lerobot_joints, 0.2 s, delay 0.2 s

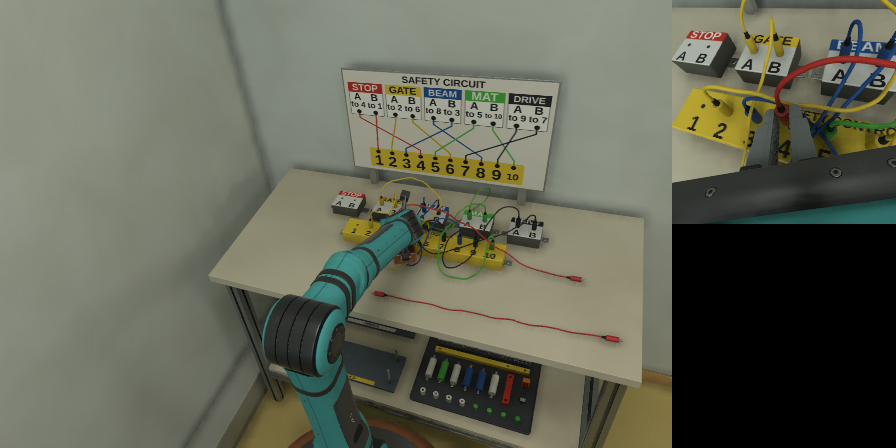R joints 0 -10 127 57 24 110, 673 73 87, 72 34 -61, 42 -91 0, 13. Base. Camera -440 -353 1150, 66 38 -66, 39 -91 -14
{"j1.pos": 0.2, "j2.pos": -10.0, "j3.pos": 126.9, "j4.pos": 56.7, "j5.pos": 23.9, "j6.pos": 109.6, "grip.pos": 11, "forward.pos": 0.0, "left.pos": 0.0, "turn_left.pos": 0.0}

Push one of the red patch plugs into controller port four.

{"j1.pos": 1.4, "j2.pos": -9.2, "j3.pos": 127.8, "j4.pos": 60.4, "j5.pos": 23.8, "j6.pos": 104.9, "grip.pos": 0, "forward.pos": 0.1, "left.pos": 0.1, "turn_left.pos": 0.0}
